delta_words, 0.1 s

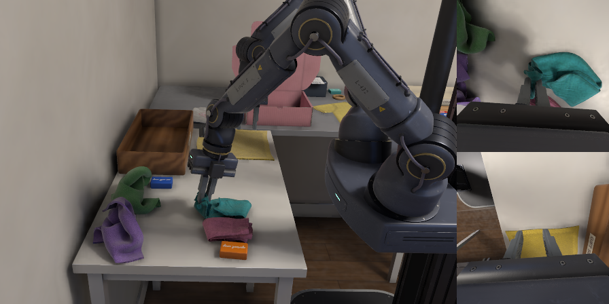R 71 461 1183, 0 100 0, -100 0 -1, 36. L -42 552 906, -20 98 -8, 93 22 30, 8. Base. Camera 1371, 1 42 91, 100 -3 0

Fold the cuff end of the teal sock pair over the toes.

R right 0 L right 12 up 1 away 6 tipnear 1 cw 5 tipleft 3 open 1 B500500500
